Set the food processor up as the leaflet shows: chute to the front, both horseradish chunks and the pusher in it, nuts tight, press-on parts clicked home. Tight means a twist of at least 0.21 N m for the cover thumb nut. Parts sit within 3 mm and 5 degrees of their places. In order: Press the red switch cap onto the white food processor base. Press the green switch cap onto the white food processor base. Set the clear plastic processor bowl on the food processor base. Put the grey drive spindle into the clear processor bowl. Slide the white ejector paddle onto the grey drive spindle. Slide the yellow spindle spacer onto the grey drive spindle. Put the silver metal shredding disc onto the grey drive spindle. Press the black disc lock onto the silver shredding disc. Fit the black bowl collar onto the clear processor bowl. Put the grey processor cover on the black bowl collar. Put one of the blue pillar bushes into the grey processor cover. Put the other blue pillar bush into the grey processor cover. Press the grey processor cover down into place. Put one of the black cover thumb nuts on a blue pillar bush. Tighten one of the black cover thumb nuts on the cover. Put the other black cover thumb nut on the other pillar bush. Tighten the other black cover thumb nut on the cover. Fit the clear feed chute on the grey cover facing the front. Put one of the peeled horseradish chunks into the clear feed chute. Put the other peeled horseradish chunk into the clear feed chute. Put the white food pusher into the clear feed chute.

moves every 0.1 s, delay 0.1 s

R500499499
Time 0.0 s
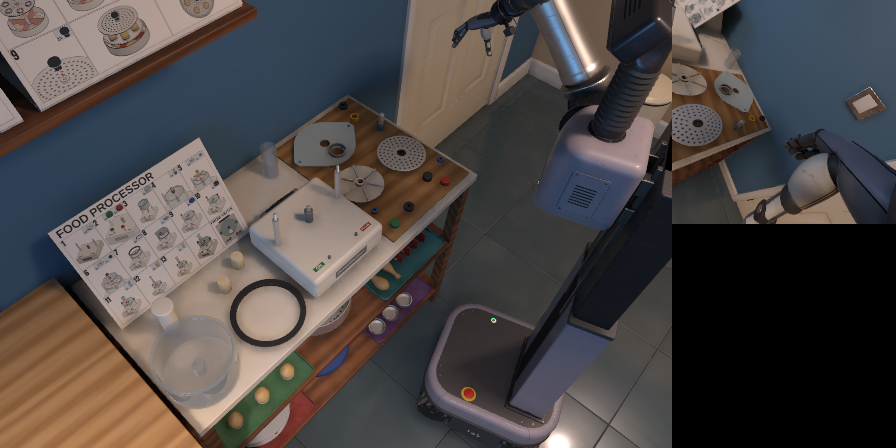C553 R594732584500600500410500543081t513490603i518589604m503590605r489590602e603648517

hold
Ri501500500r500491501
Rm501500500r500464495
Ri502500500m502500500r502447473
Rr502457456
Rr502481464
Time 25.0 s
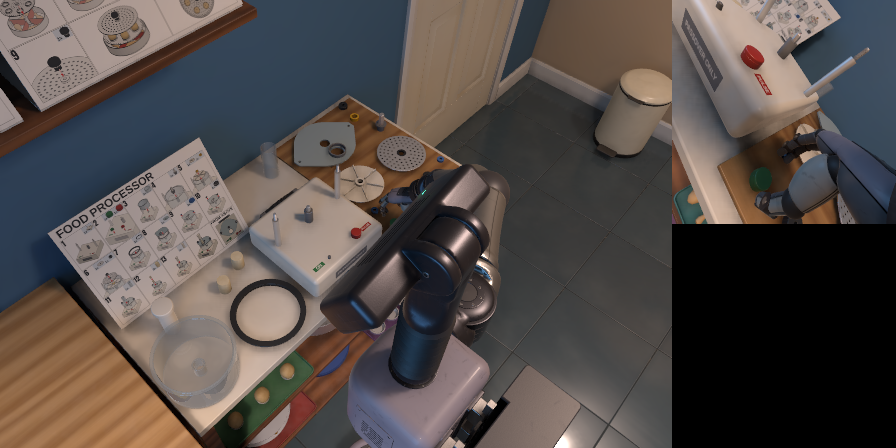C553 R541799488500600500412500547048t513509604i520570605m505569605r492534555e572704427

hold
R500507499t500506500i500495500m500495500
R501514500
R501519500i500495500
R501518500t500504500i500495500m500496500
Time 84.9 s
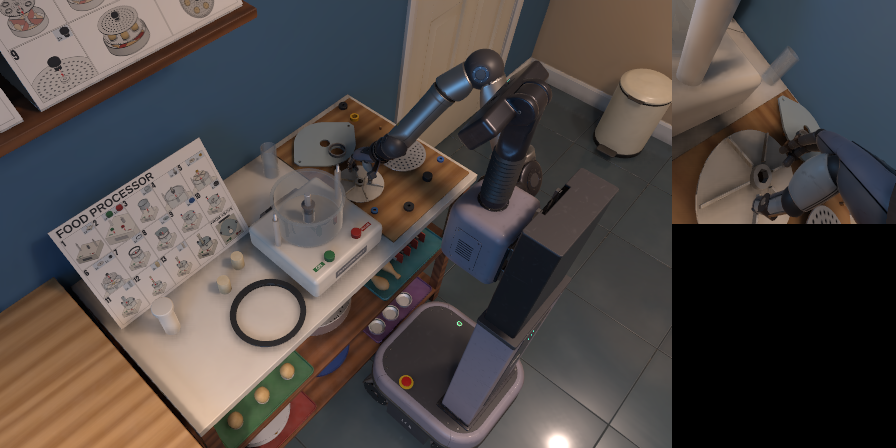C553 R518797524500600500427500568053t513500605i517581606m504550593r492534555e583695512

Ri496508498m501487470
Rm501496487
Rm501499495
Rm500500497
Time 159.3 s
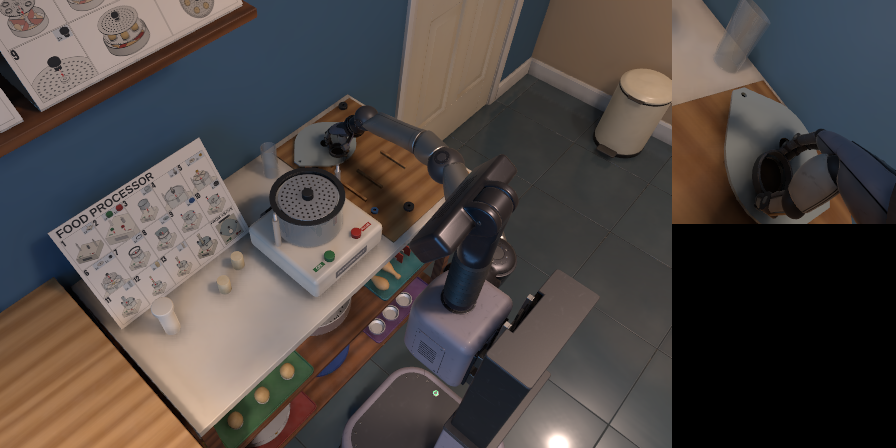C553 R501801556500600500427500569052t512508604i520569605m505576606r492534550e567746486

R499447492
R498438484r500501499
R498435477e520467497
R496437467
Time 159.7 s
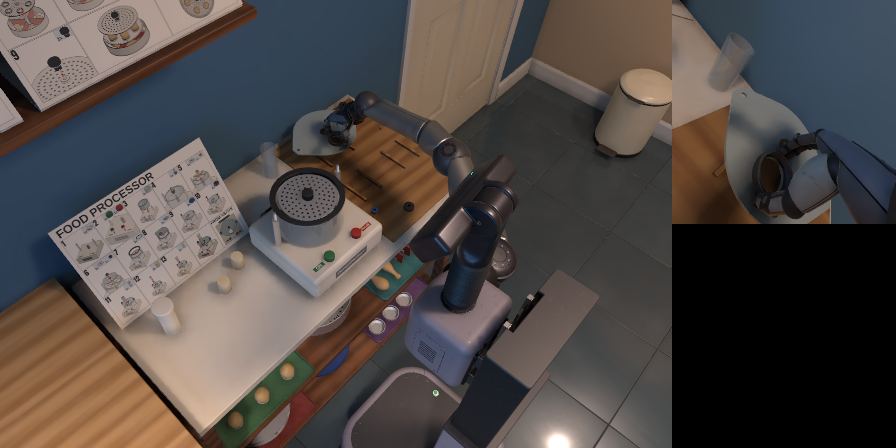C553 R500781551500600500427500569052t512508604i520569605m505576606r492535548e571737485

R496440459r500501499
R495445451
R495450446t503530493i498481497
R494456441
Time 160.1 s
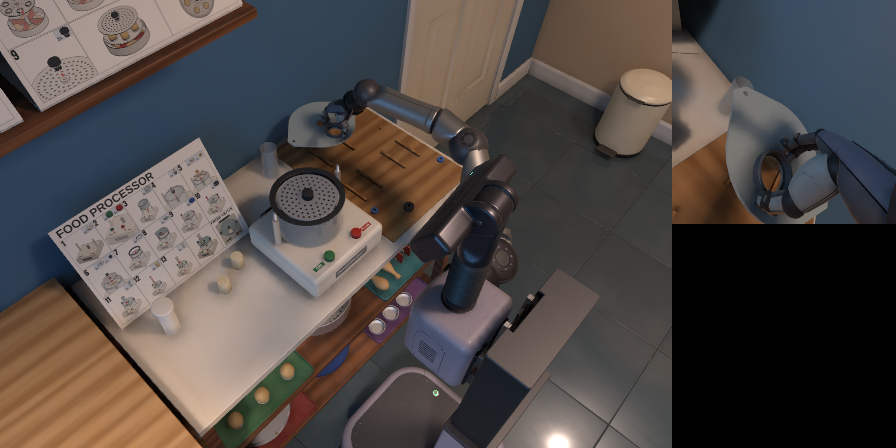C553 R499766539500600500427500569048t513509604i520570605m505570605r492536547e579726483

R493461438
R493465435e517477488
R493468434e514480488
R493471432e511481488
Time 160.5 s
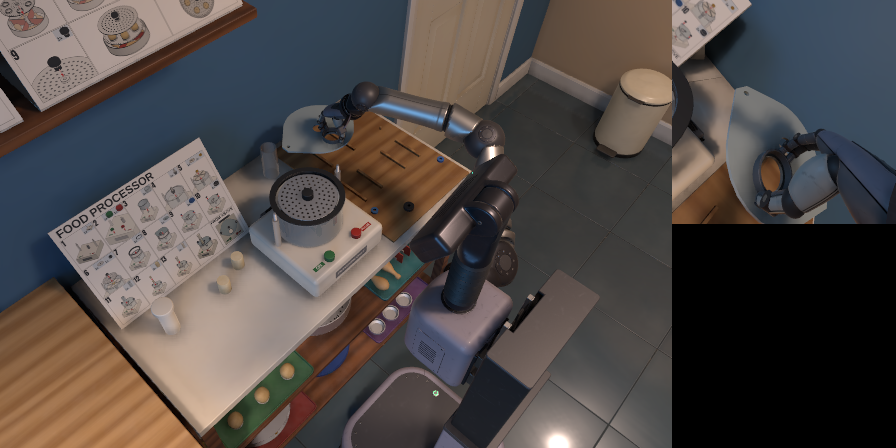C553 R497754517500600500428500569048t513509604i520570605m505570605r492536547e585718479

R492474431e508480488
R492478430e504480487
R492481429e501480486
R492485429e498480485
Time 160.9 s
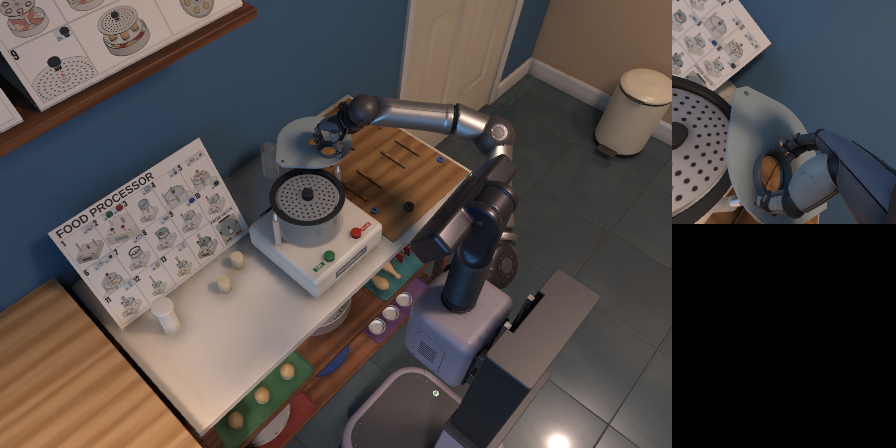C553 R495748498499600500428499569048t513509604i520570605m505570605r492536547e587712475

R492489429e495480485
R492497431
R493506436
R495514450
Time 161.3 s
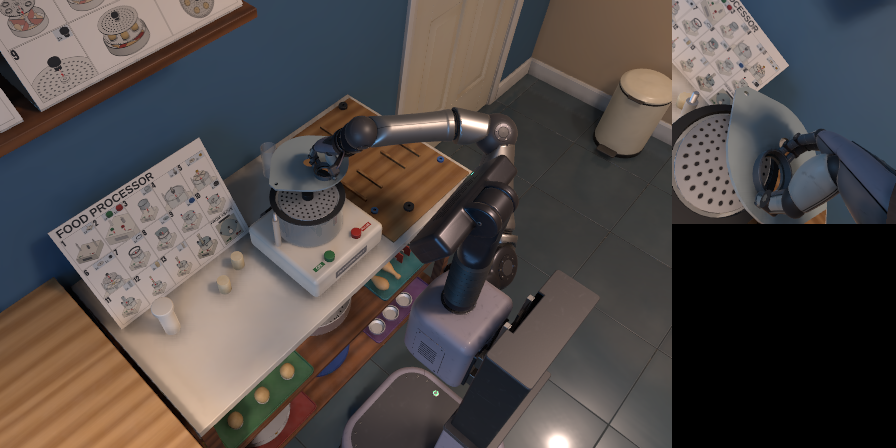C553 R492747474500600500428499569048t513509604i520570605m505570605r492536547e585706470

R497518467
R498515482t501531493m500487498
hold
hold
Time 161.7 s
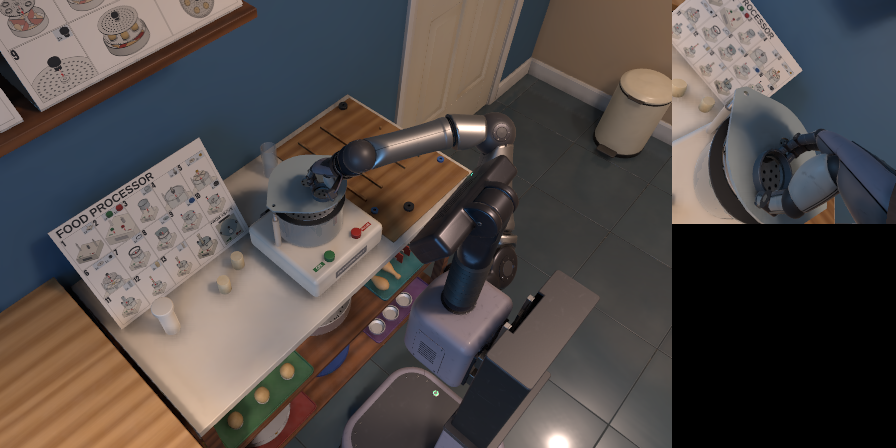C553 R492751468500600500428500569048t512509604i520570605m505570605r492536547e583704469

R500500498
hold
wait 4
R499500499501500500500
R499502499502500499500
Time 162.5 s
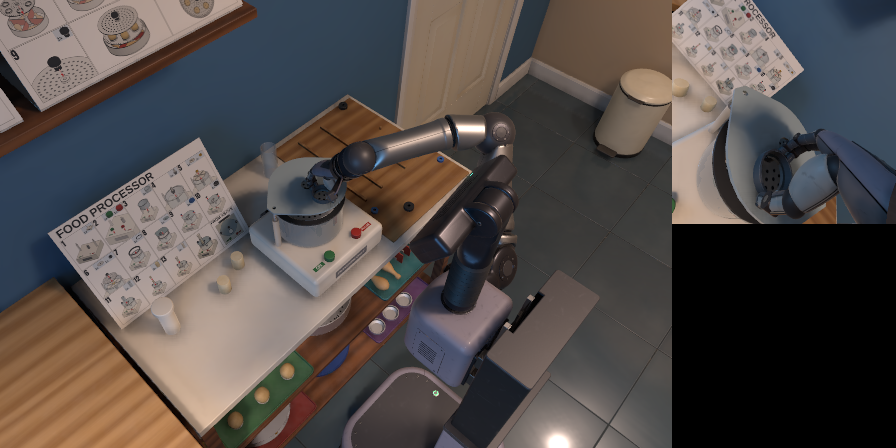C553 R492751468500600500427500569048t512509604i520570605m505570605r492536547e583704469

R499505498503499499500
R499506498504499498500
R499506498t504531493
R499505499
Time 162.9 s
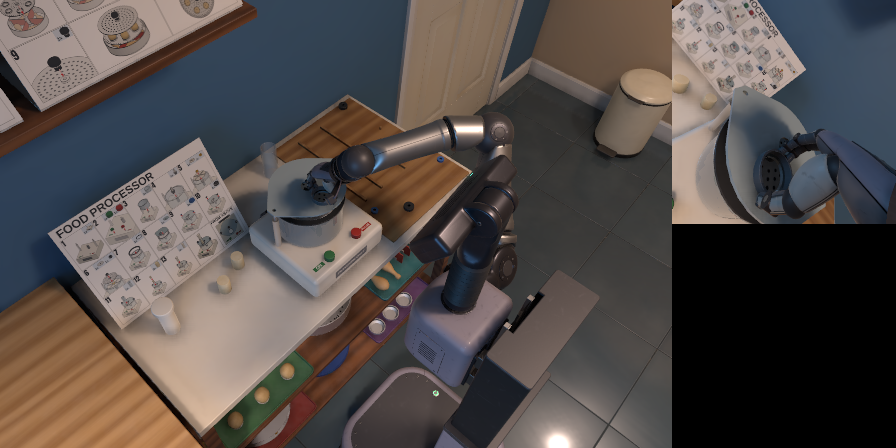C553 R492753468501600503427499568048t512509604i520570605m505570605r492536547e582703468

R499504499
R500503499501500500500
R500503499
R500503498
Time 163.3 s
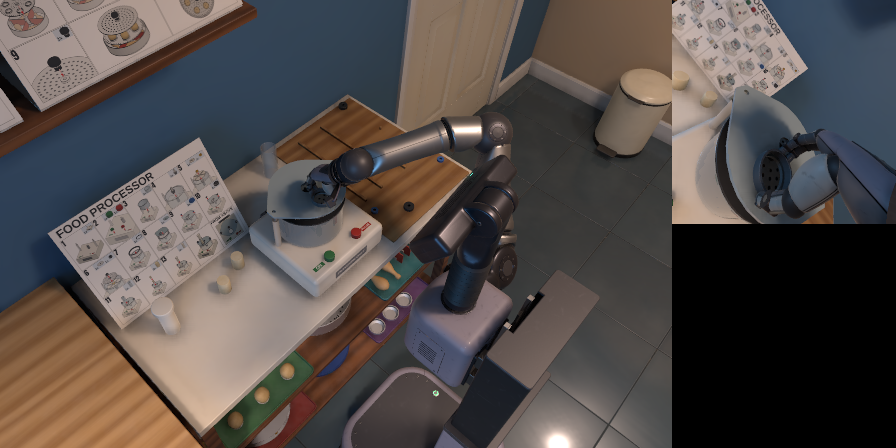C553 R492755468502600504427499568048t513509605i520570605m505570605r492536547e582703468

R500504498
R500505499e499503504
R500506499e499504504
R499506499
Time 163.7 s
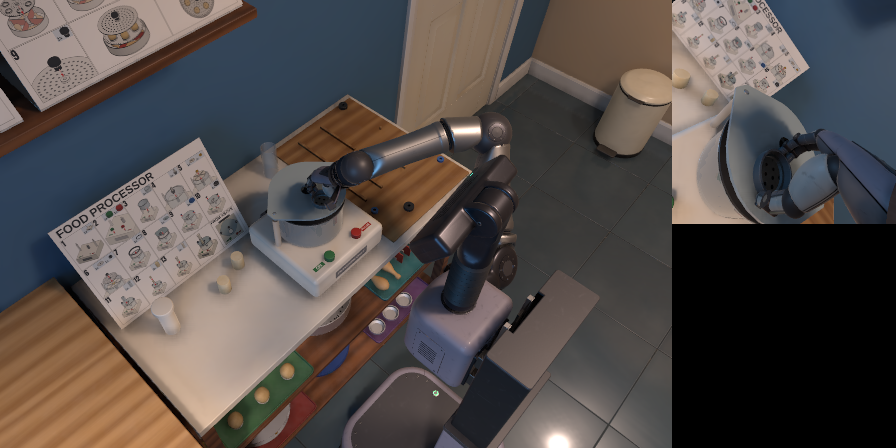C553 R492757468502600504427498568048t512509605i520570605m505570605r492536547e581704469

R500506499
R499506499
R500507499
R500507499
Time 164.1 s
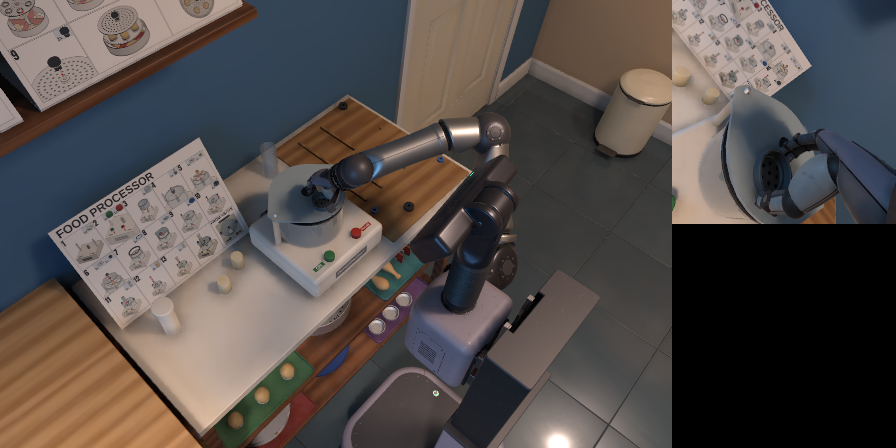C553 R492759468502600504427498568048t512509605i520570605m505570605r492536547e581705470

R500505499
hold
hold
hold
Rt501516498i499491499m500493499
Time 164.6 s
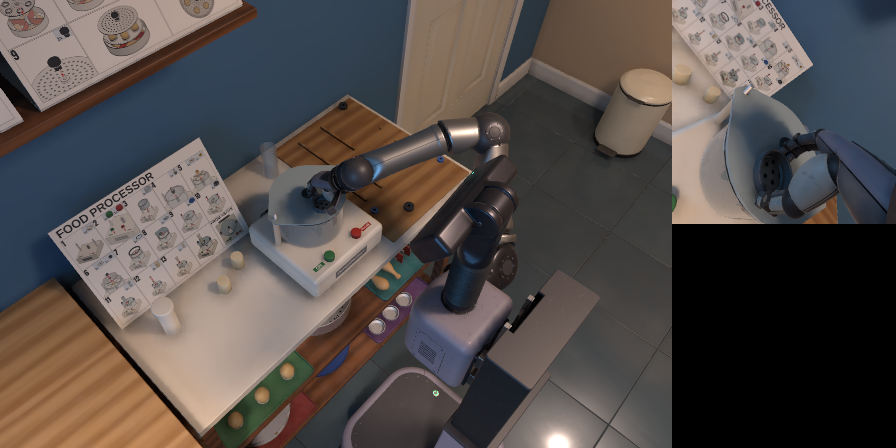C553 R492760468501600504427498568049t512509605i520570605m505570605r492536547e581705470

Rt500501500i500500501m500499500
Rt500499500i500502500m500501500
Rt500498500i500503500m500503500
Rt500497500i500503500m500504500
Rt500492500i500506500m500507500r500499502
Ri500504500m500504500r500499504
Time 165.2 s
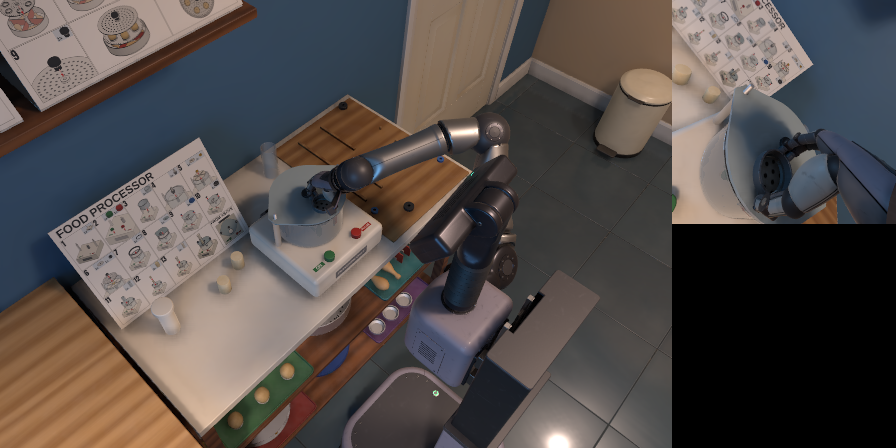C553 R492760468501600504427498568058t512504605i521575606m505575605r492535548e581705470

R499497499t500496500r500499505
R501485500t500501500i499500500r500499505
R505472504500499500500r500499504
R519470517500498500500
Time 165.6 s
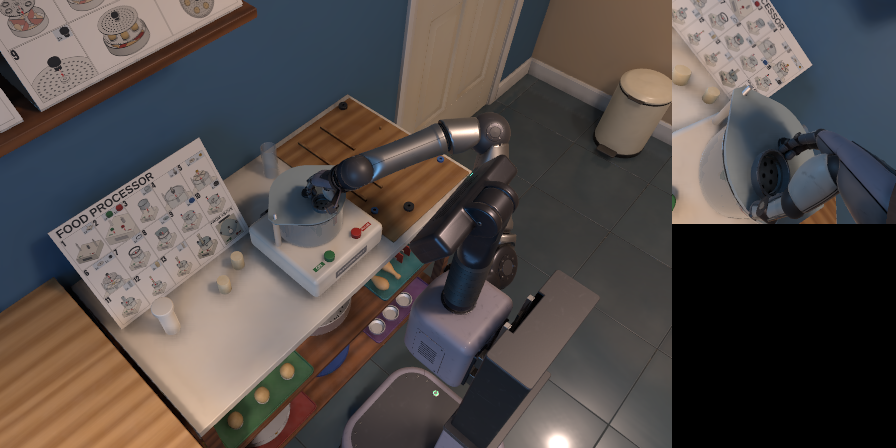C553 R492755469501600504426498568063t512501605i520577606m505577605r492534554e582704469

R534478530499497500500t500501500e542517510
R546492541499496500500r500500501e553529515
R552504546499496500500e557539516
R554513547500496500500
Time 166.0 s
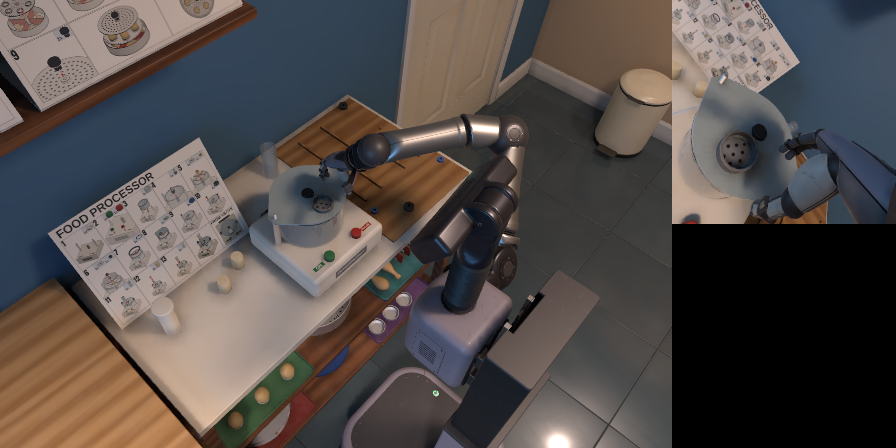C553 R504752480501600503424498565062t513502605i520577606m505577605r492534555e597711473

R553517547500496500500
R553520547500496500500
R552522546499496500500
R552524546499496500500e539559500
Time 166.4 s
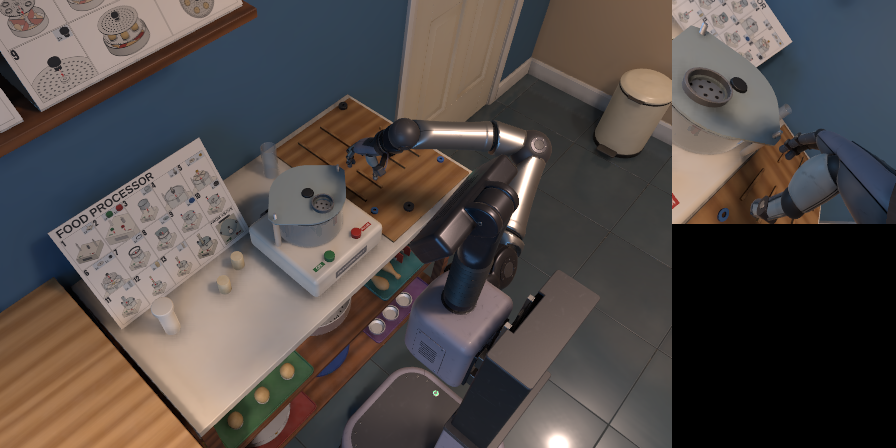C553 R521758496500600503421498562062t513502605i520577606m505577605r492534555e614727476

R551525546499496499500e534559497
R552526546500496499500
R552527546500496499500
R552527546500496500500
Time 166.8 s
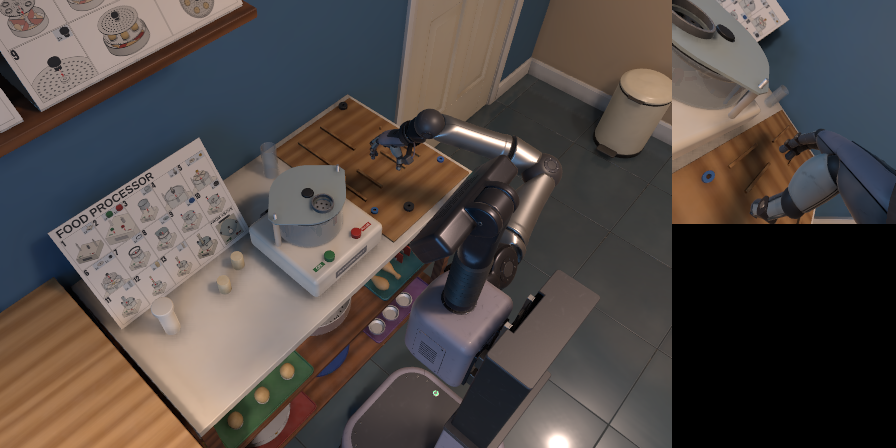C553 R537766511500600502419499558062t513502605i520577606m505577605r492534555e624745474

R551528545499496500500
R551530545499496500500
R550531545
R550532545500497500500
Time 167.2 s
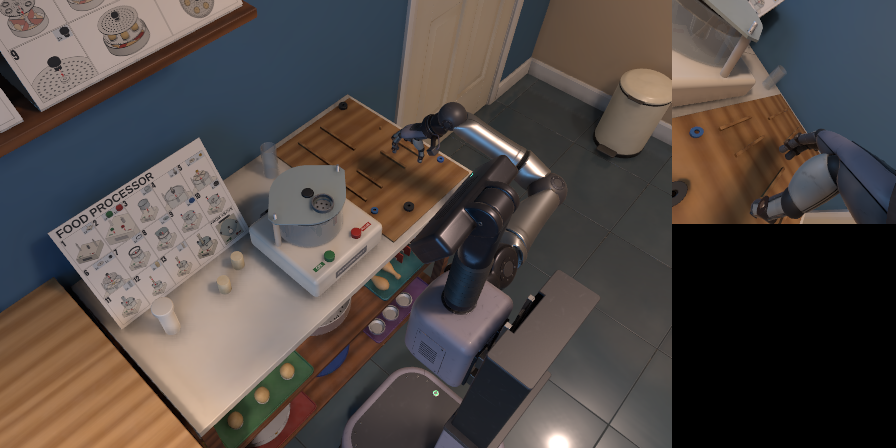C553 R555777527500600501416500554062t513502605i520577606m505577605r492534555e629756471

R549533544500496500500
R549535543500496500500
R548537542500496500500
R545540540500496500500
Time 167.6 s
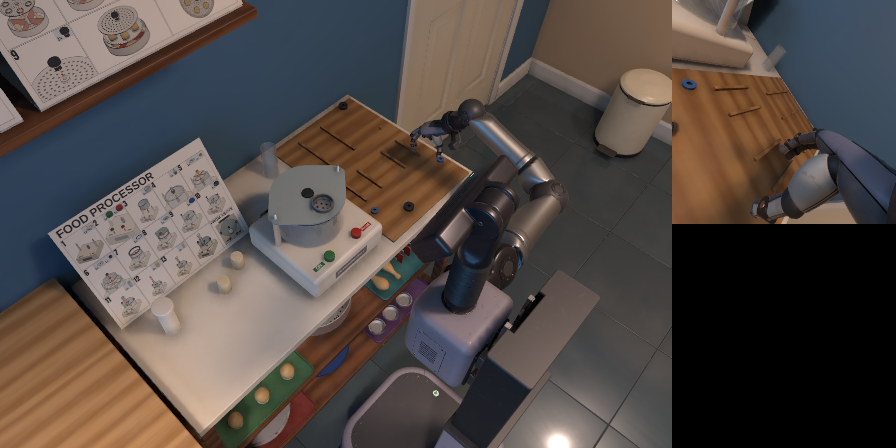C553 R568786540499600500414500551062t513502605i520577606m505577605r492534555e630758470

R540541536
R531538528501497499500
R521532518
R511521510
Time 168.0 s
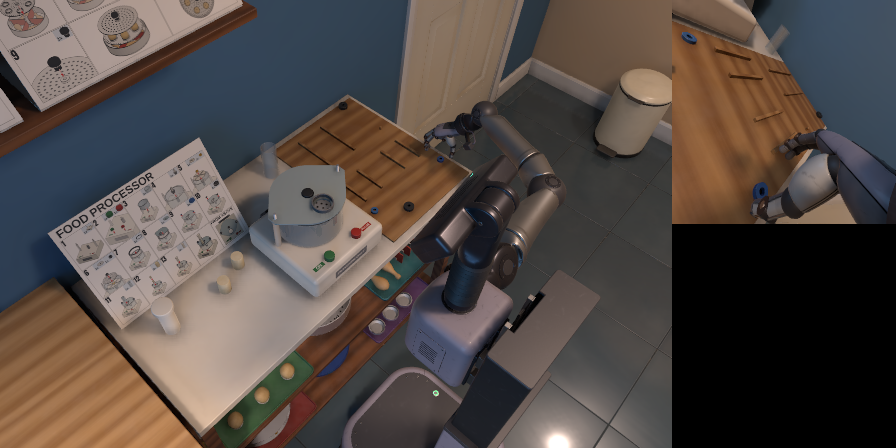C553 R579799550500600499412500548062t513502605i520577606m505577605r492534555e627755472

R505511504
hold
hold
hold
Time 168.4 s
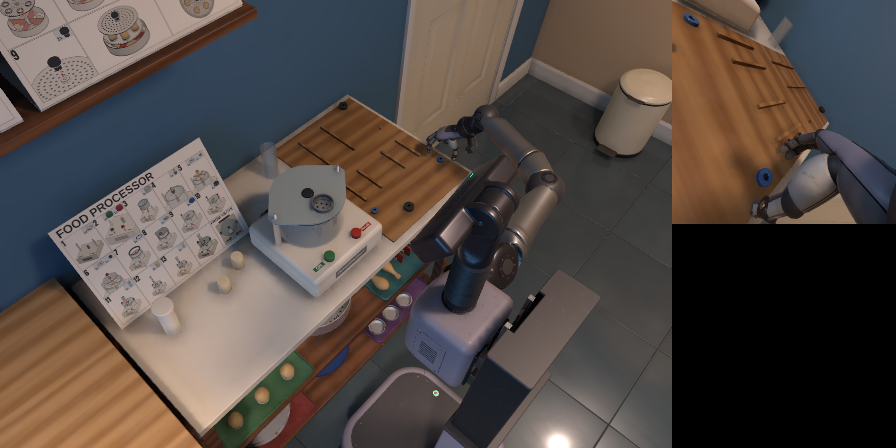C553 R580802551500600500412500548062t513502605i520577606m505577605r492534555e627754473

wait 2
R499500499t500508500i500493500m500492500
R500502499t500511500i500489500m500488500
R500504499t500511500i500489500m500488500
R500505500t500504500i500496500m500495500
R500506500t500503500i500496500m500496500
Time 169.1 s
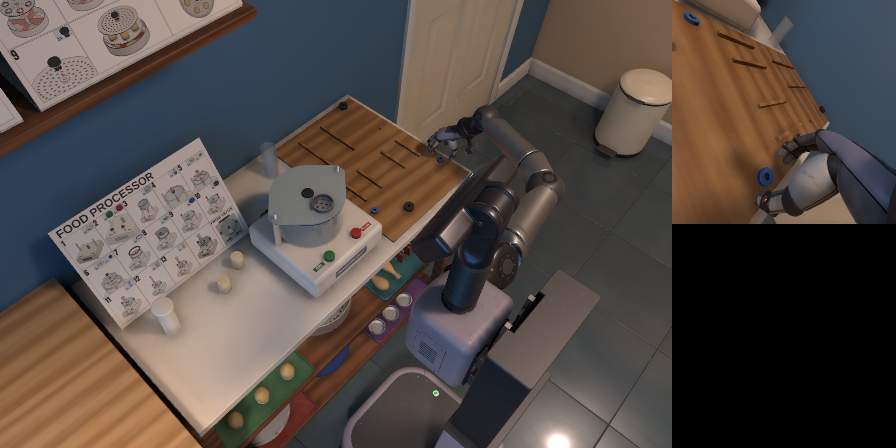C553 R580803551500600500412500547040t513513605i520566606m505565605r492534555e627754473

R500506500t500503500m500498500
R500506499t500500499i500499500m500499500
R500506499t500507499i500495499m500496499r500500499
R500506499t500502500i500499500m501500500r499500500
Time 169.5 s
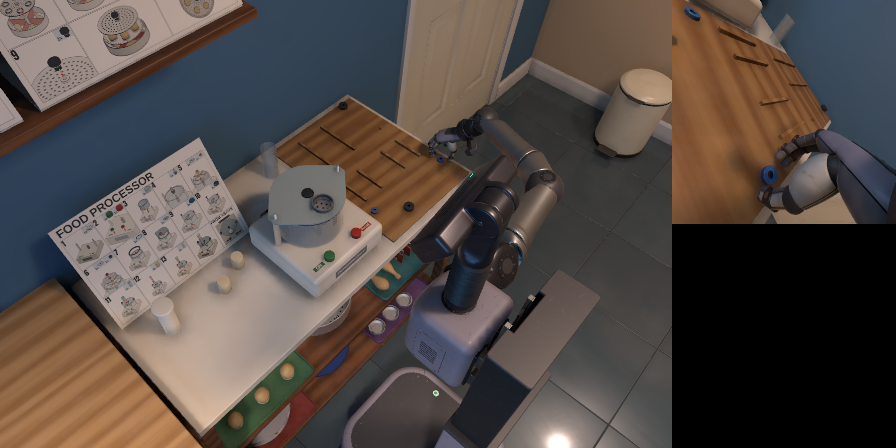C553 R581805551500600500412500547036t513514604i520564606m505563605r492534555e626753473

R500505499t500507499i500496499m500497499r500500499
R499504499t500499500i500501500m500502500r500500501
hold
R499502499
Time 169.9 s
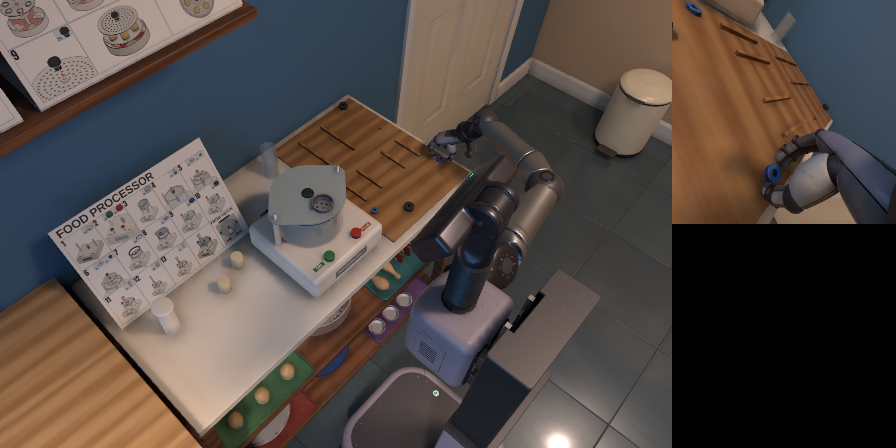C553 R580807551500600500412500547031t513518604i520561605m505562605r492534556e626753473

R500502499t500498501i500502501
R499499499t500498501i501503501
R500499499t500497501
hold
Ri500503500
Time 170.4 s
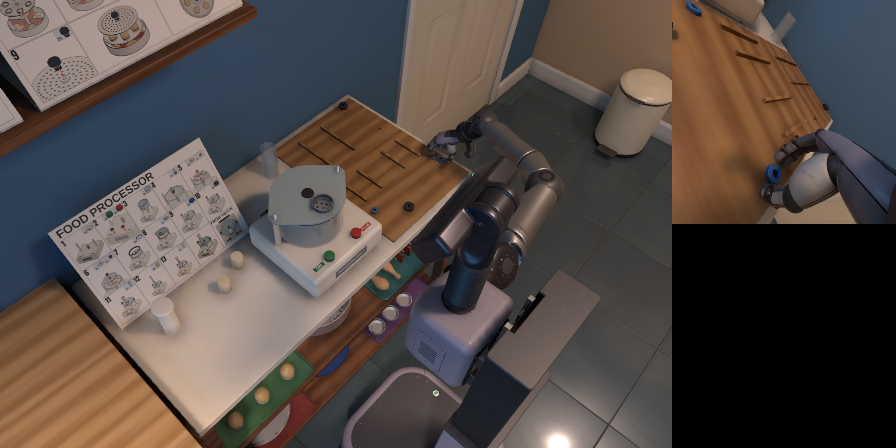C553 R580807551500600500412500548033t513517605i520562606m505563605r492534556e626753473

hold
Rt500498500
Rt500501500i500499500
Rt500506500i500494500m500496501
R500499499
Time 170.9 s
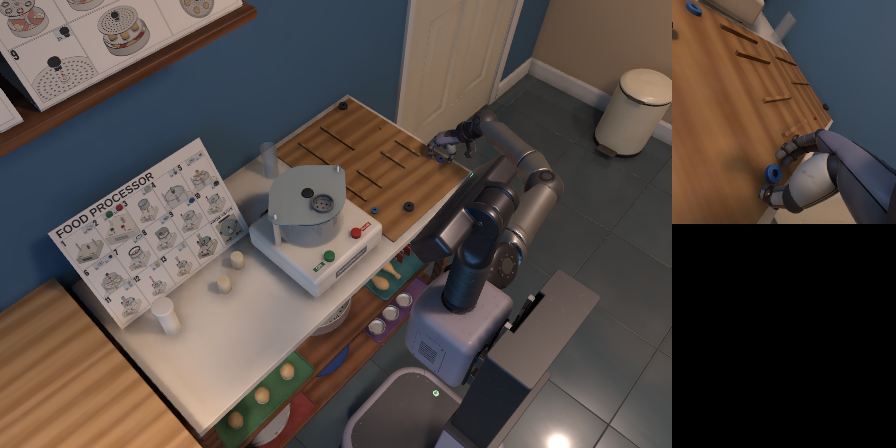C553 R581807551500600500412500547033t513517605i520562606m505562605r492534556e626753473

Rt500506500i500494500m500495500
R499500500t500507500i500494500m500494500
Ri500494500m500494500
Rt500506500i500494500m500495500
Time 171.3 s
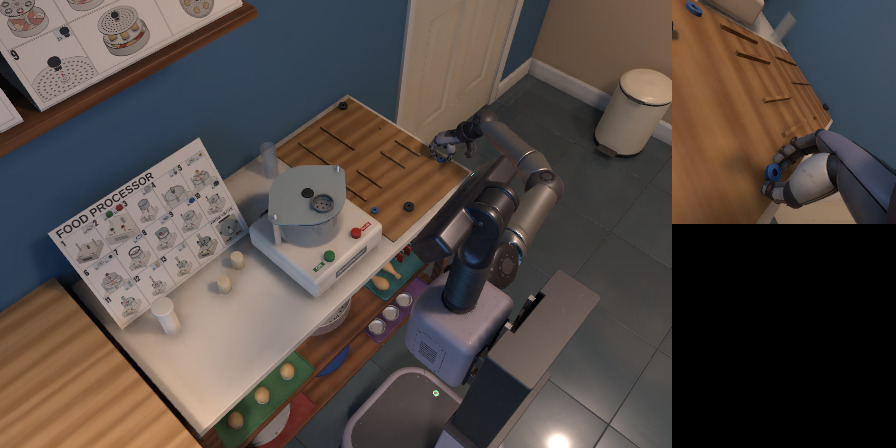C553 R581807551500600500412500548020t513522605i520554606m505555606r492534556e626753473

Rt500508499i500494500m500494500
Rt500504499m500494500
Rt500507498i500497499m500499499
Rt501513497i499496498m500497498r500500499
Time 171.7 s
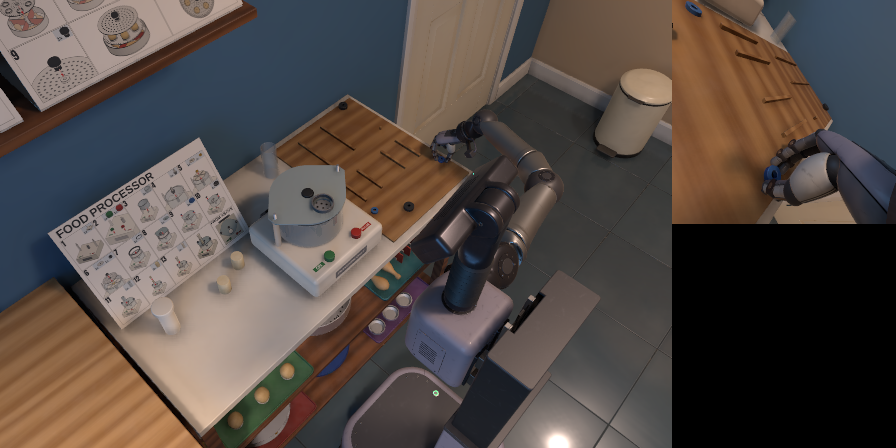C553 R580806551500600500412500548016t513522606i520551606m505551606r492534556e626753473

R500500499t501519495i498494497m500495497r500500497
Rt502520494i498492497m500493497
R499499499
R499498499r500500498
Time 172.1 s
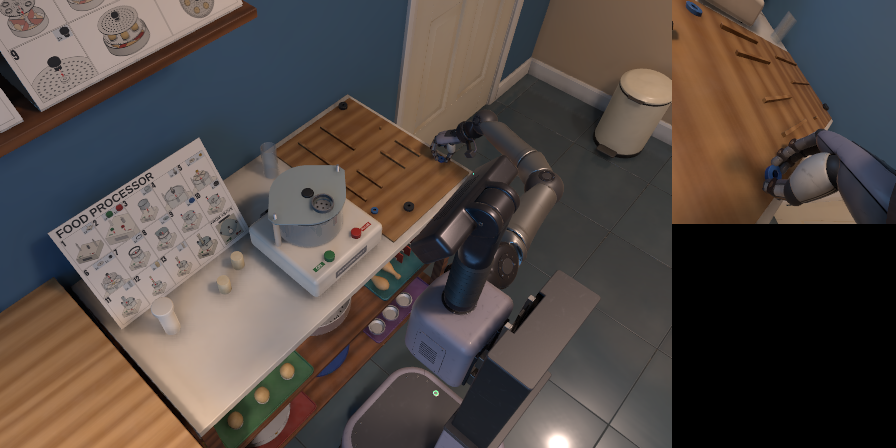C553 R581807551500600500412500548014t512524605i520551605m506552605r492534553e626753473

R496491495500500501500m499493497r500500498
R491479489
R482469477r500500498
R472462465500500500500
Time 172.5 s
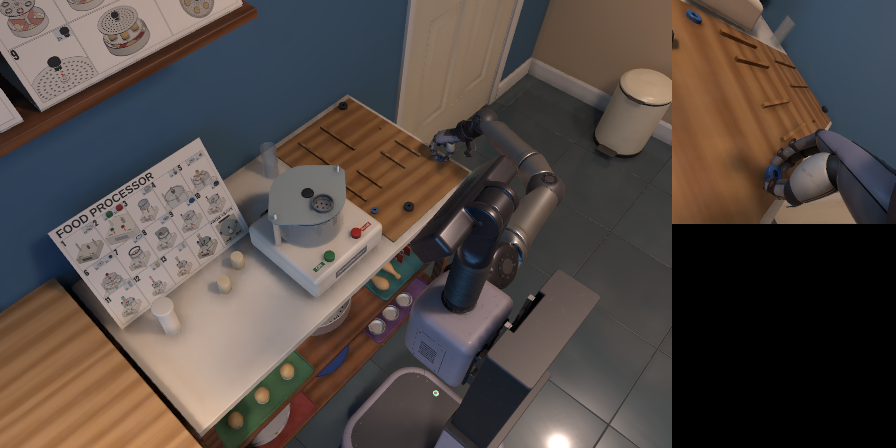C553 R578802548499600500412500547014t512525605i520551606m505552605r492534551e628756471

R465460456
R460461451t502517495r500501498
R456462450
R454464449
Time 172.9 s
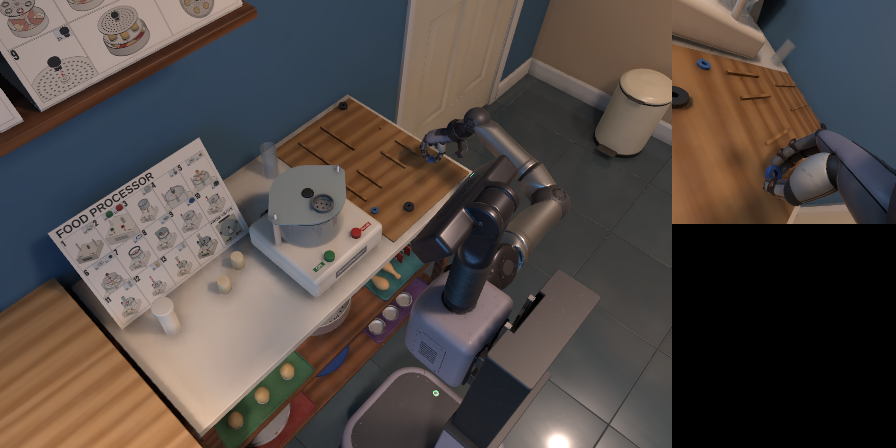C553 R567790534500600500412500548014t512525605i520551606m505552605r492534549e632762467

R452465449
R451466450r500501499
R449466451
R448467451
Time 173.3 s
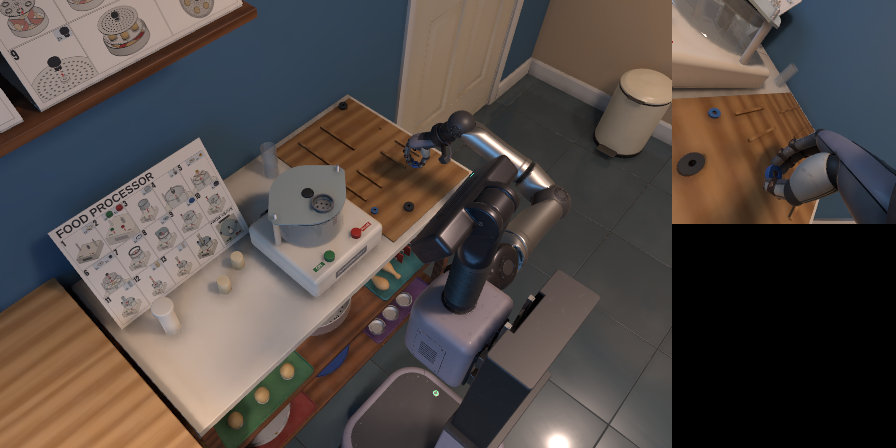C553 R552779518500600500412500548014t512525605i520551606m505552605r492535548e631759469

R447468452
R447468452
R446469453
R445470454
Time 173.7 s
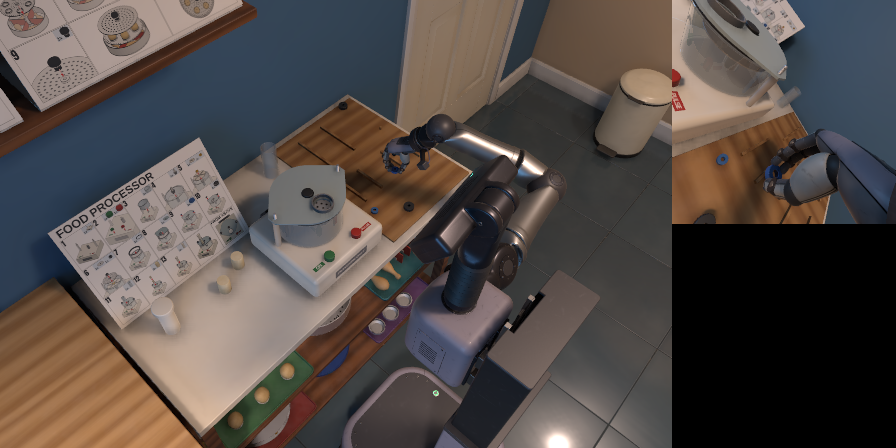C553 R533768502500600500412500548014t512525605i520551606m505552605r492536547e625747474

R443471455
R442471456
R441472457
R441472457
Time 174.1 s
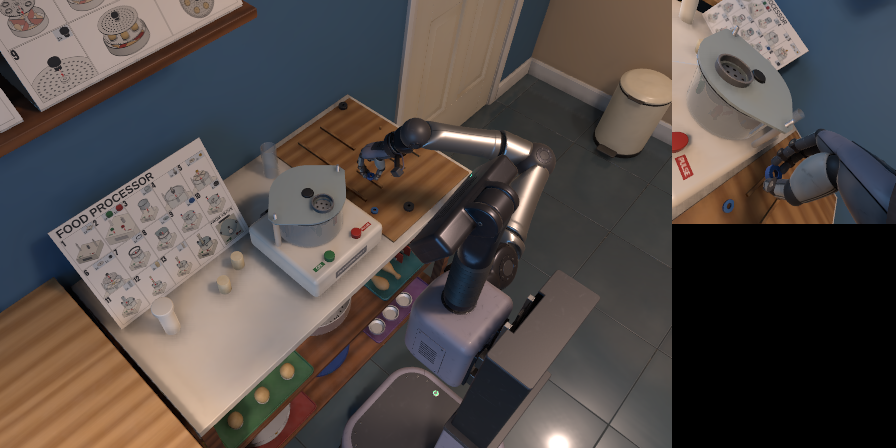C553 R517760489500600500412500548014t512525605i520551606m505552605r492536547e612729477

R439474458
R438475458500500500500
R437477459
R436478460e436466486
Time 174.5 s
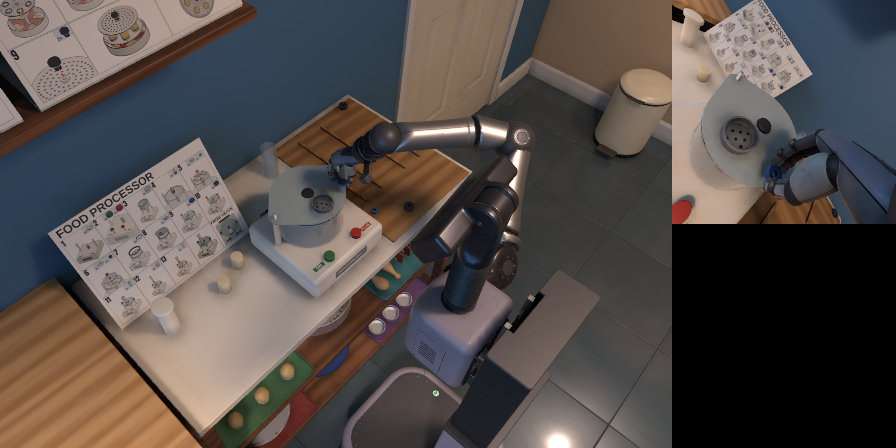C553 R496751475500600500412500548014t512525605i520551606m505552605r492536547e594713475

R435481461e434473483
R433485462e433480481
R433493464
R434503467
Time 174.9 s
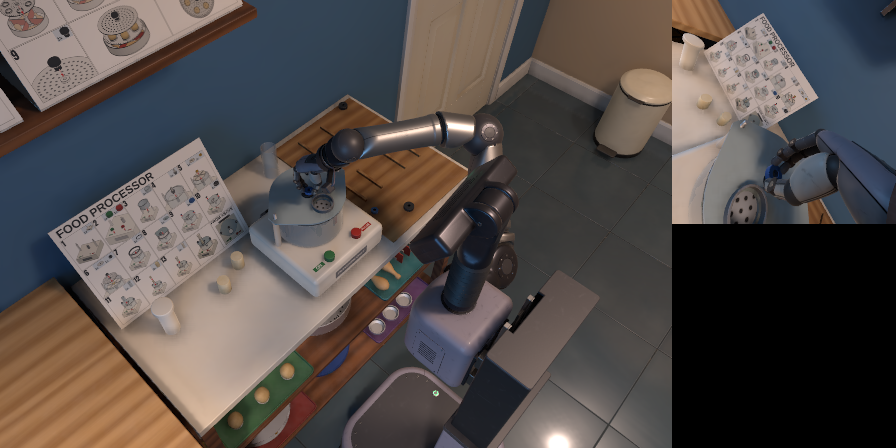C553 R478746465500600500412500548014t512525605i520551606m505552605r492536547e573705469

R446514474
R463522482
R480521491
R492514496
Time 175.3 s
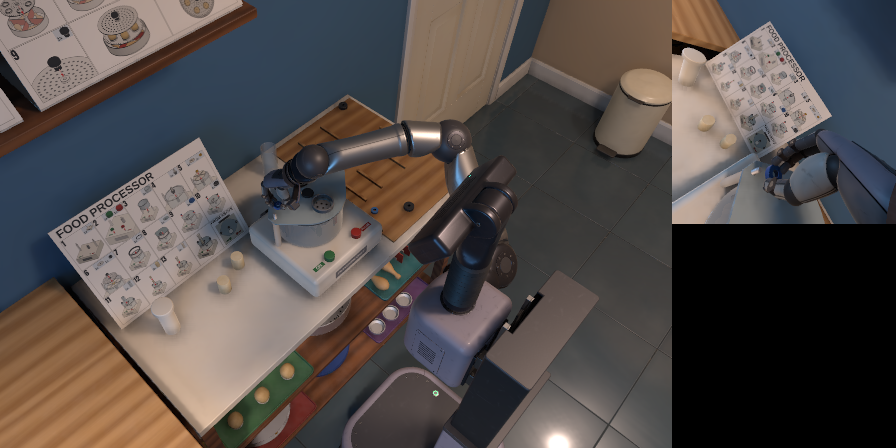C553 R464752458500600500412500548014t512525605i520551606m505552605r492536547e558705464

R497506498
hold
hold
hold
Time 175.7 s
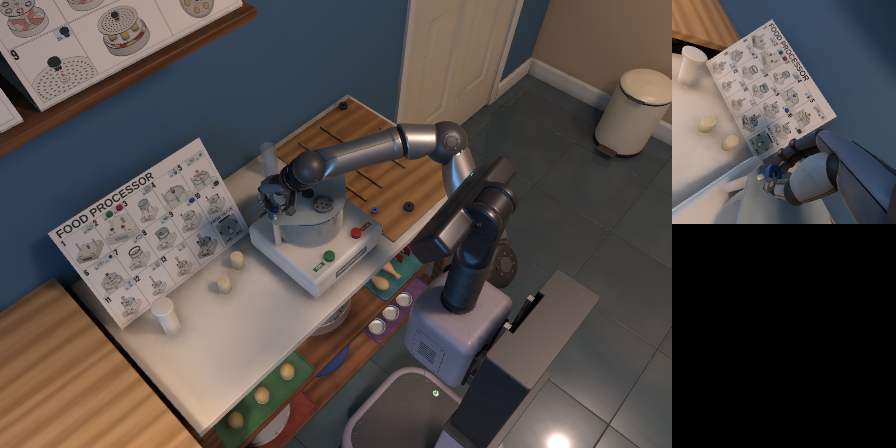C553 R463754457500600500412500548014t512525605i520551606m505552605r492536547e558705464

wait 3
R500500499
R500502499
R499504498501500500500
R499505498
R499505498
hold
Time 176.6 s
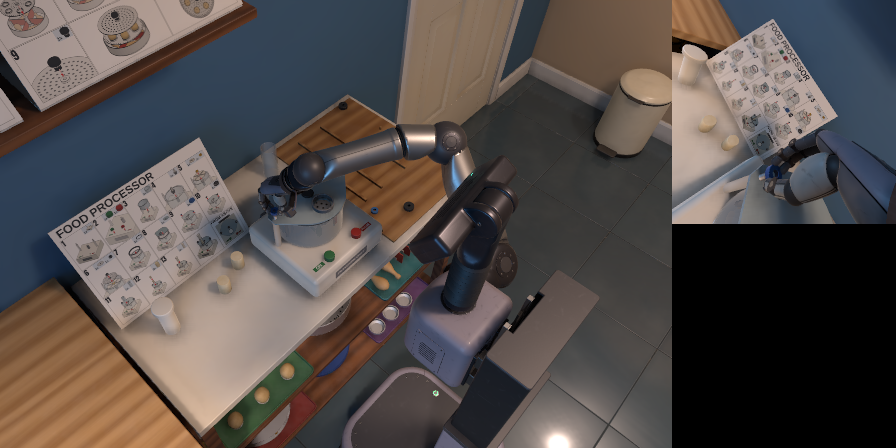C553 R463755457500600500412499547014t512525605i520551606m505552605r492536547e557705463

R500503499
R500503499e499503503
R500503499
R500504499
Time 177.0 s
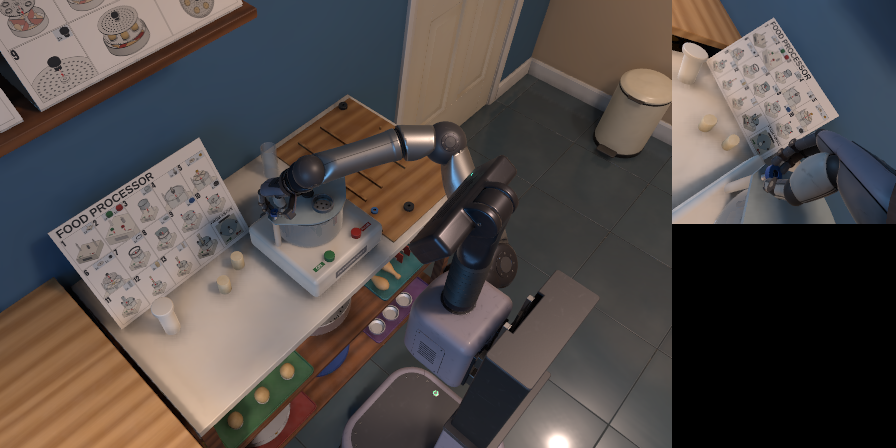C553 R463756457500600500412499548014t512525605i520551606m505552605r492536547e557706464

R500504499
R500505499
R500506499
R500506499
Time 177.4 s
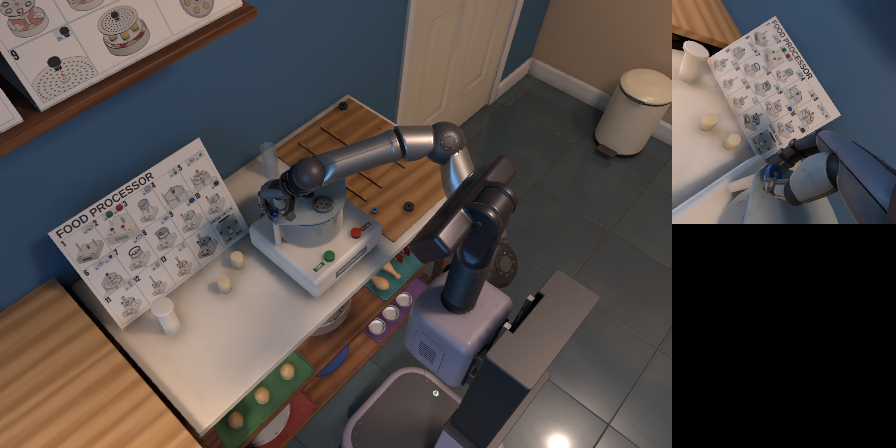C553 R463758457500600501412499547014t512525605i520551606m505552605r492536547e557707464

R500506499
R500506499
R500506499
hold
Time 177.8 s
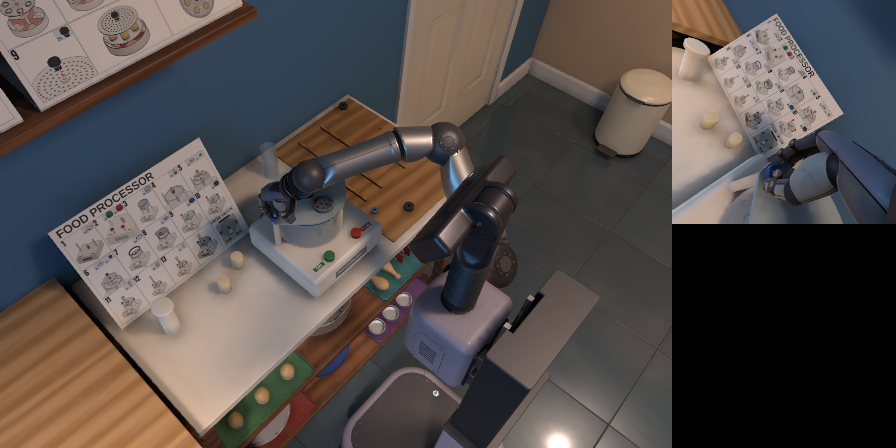C553 R463760457500600500412499548014t512525605i520551606m505552605r492536547e557707464

hold
R500502499500500499500i498491497m500492496r500501499
hold
hold
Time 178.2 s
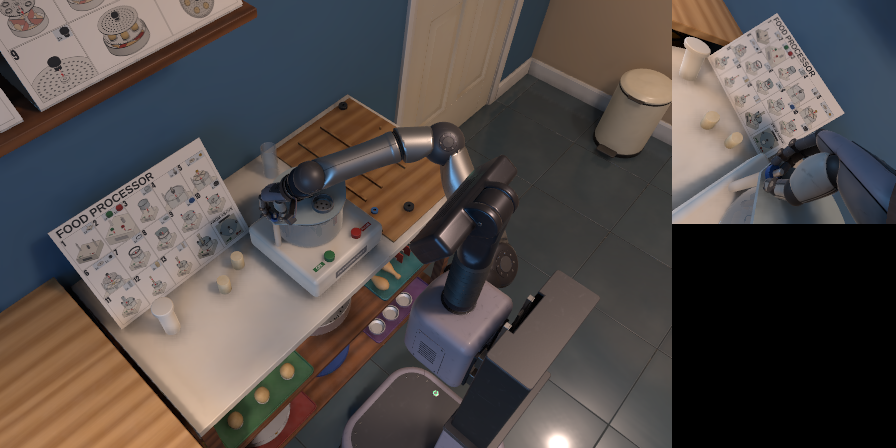C553 R463760457500600500412500548014t512525605i520551606m505552605r492536547e556707464

R500500499500500500500
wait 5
R500499499t501512497i499493498m500494498
Rt500503499i500498499m500498499
Rt500499500i500501500m500501500
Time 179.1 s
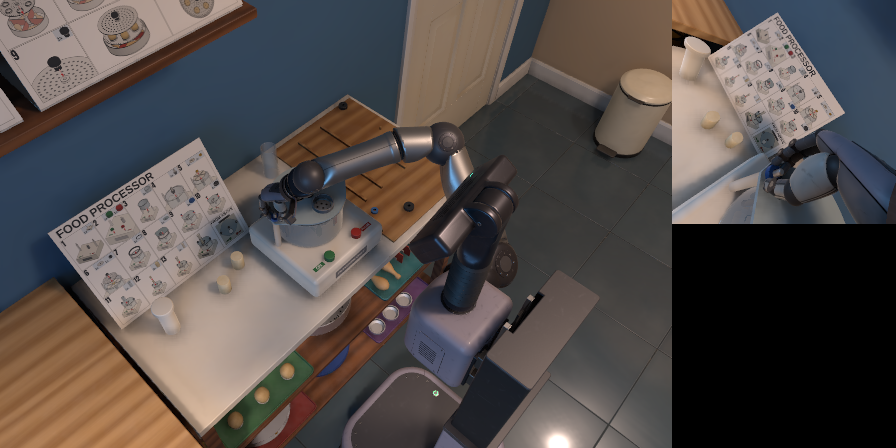C553 R463760457500600500412500548015t512525605i520551606m505552605r492537547e556707464

R500499499t500498500i500502500m500502500
Rt500497500i500504500m500503500
R501497499t500496500i500505500m500504500
R504485500t500492499i500509500m500509500r500499504
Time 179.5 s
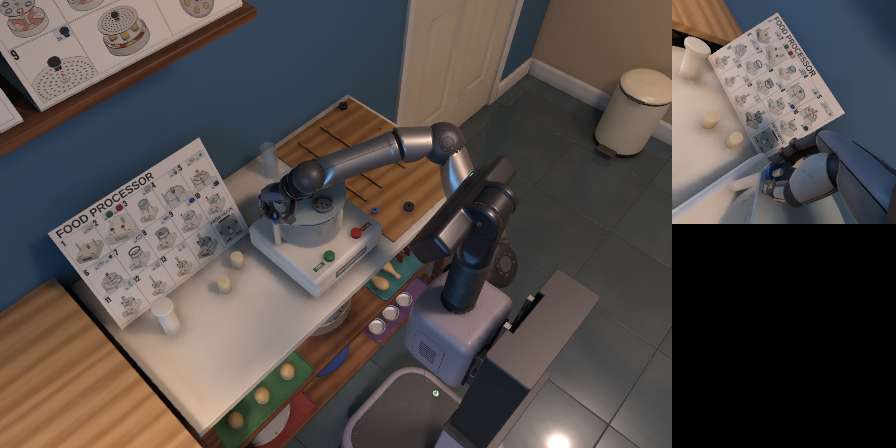C553 R463760457500600500412500548021t512521605i520555606m505555605r492537547e557707464

R510473501500502500500t501494499m500507500
R528470505500504500500t501497500r500499504
R547475510500507500500r500499504e544489507
R561484516500509500500r500499504e557493511
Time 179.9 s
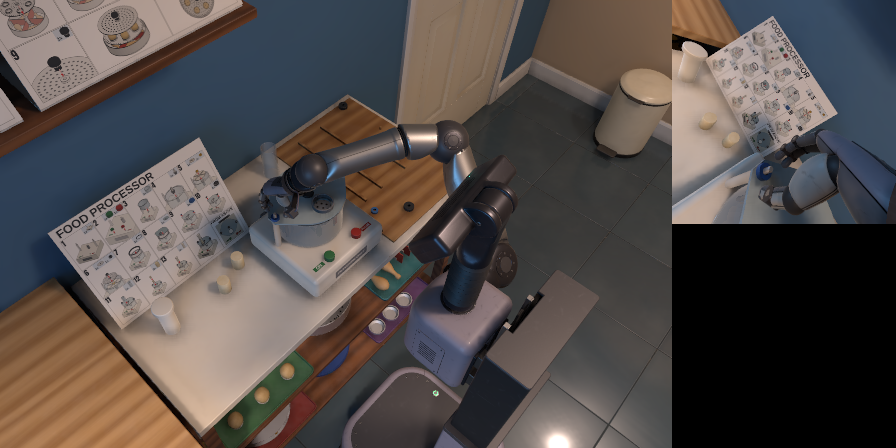C553 R467753458500600500413500550034t513515605i520563606m505562605r492535551e564704465

R568491521500510499500r500499504e563499513
R569497525500510499500e565506513
R568502528500510499500e565513513
R566507532500510499500e564520512
